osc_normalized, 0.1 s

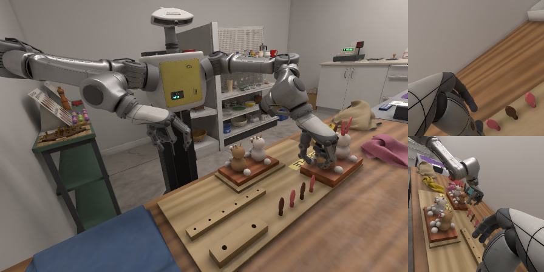R 536 -266 205, 1 26 -97, 71 68 19, 67, tips 12 9 134, 26 92 135, 7 92 135, -11 44 71. L 777 68 108, 2 0 -100, -100 -2 -2, 8, tips 17 -34 122, 18 -68 124, 7 -47 80, -11 -43 71. Base. Camera 1024 -452 441, -79 47 -39, 55 83 -9

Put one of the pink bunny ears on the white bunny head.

[0.000, 0.000, 0.000, 0.000, 0.000, 0.000, -0.30, 0.000, 0.000, 0.000, 0.000, 0.000, 0.000, 0.000, 0.000, 0.000, 0.000, 0.000, 0.000, 0.006, -0.006, -0.039, -0.003, -0.005, 0.031, 0.86, 0.000, 0.000, 0.000, 0.000, 0.000, 0.000, 0.000, 0.000, 0.000, 0.000, 0.000, 0.000, 0.000, 0.000, 0.000]
